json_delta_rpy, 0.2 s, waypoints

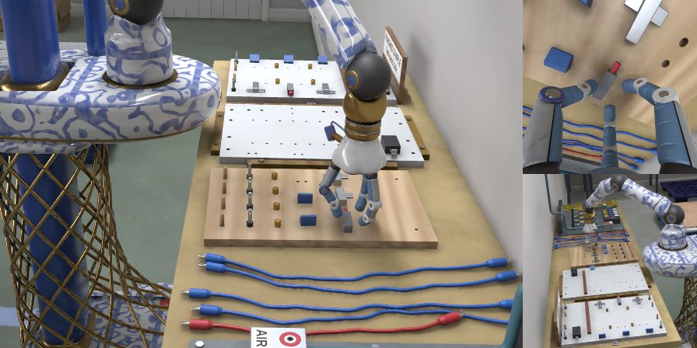R 485 -364 48, -1 0 -100, 100 -2 -1, 39, tips 0 -27 146, 23 14 147, -25 14 146. Base. Camera 302 -1434 681, 1 88 -47, 100 0 2

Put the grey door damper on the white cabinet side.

{"arm": {"position": {"x": 0.8, "y": 1.2, "z": -12.3}, "rotation": {"roll": 0.0, "pitch": -0.1, "yaw": -0.3}, "grip": 0.21, "thumb": {"thumb_x": 0.0, "thumb_y": 5.0, "thumb_z": 0.0}, "index": {"index_x": -5.0, "index_y": -3.0, "index_z": 0.0}, "middle": {"middle_x": 3.1, "middle_y": -1.5, "middle_z": 0.0}}, "base": {"forward": 0.2, "left": 0.0, "turn_left": 0.0}}
